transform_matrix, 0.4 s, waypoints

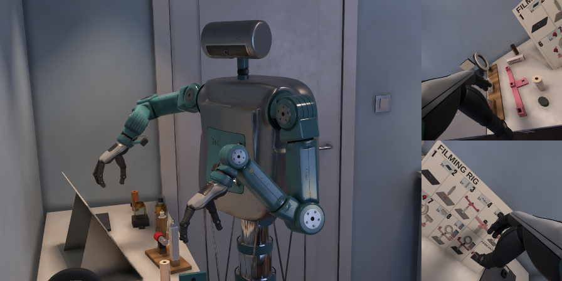R 371 -327 233, 0 0 -100, 98 -22 0, 51, tips 15 13 124, 24 78 126, 6 79 125. L 358 201 206, 0 0 -100, -100 0 0, 96, tips 15 12 123, 21 -106 124, 4 -106 125. Base. Camera 1110 1307 735, -57 -80 -20, -81 59 -3
right matrix: 0.220 0.975 0.002 0.371 0.975 -0.220 0.003 -0.327 0.003 0.001 -1.000 0.233; gripper: 0.051; thumb: 0.015 0.013 0.124; index: 0.024 0.078 0.126; middle: 0.006 0.079 0.125
left matrix: 0.000 -1.000 0.000 0.358 -1.000 0.000 -0.001 0.201 0.001 0.000 -1.000 0.206; gripper: 0.096; thumb: 0.015 0.012 0.123; index: 0.021 -0.106 0.124; middle: 0.004 -0.106 0.125
base: 0.000 0.000 0.000

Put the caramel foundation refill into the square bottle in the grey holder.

right matrix: 0.318 0.948 -0.002 0.278 0.948 -0.318 -0.003 -0.461 -0.003 -0.001 -1.000 0.191; gripper: 0.046; thumb: 0.015 0.015 0.124; index: 0.024 0.077 0.126; middle: 0.006 0.078 0.125
left matrix: 0.000 -1.000 0.000 0.359 -1.000 0.000 0.000 0.201 0.000 0.000 -1.000 0.206
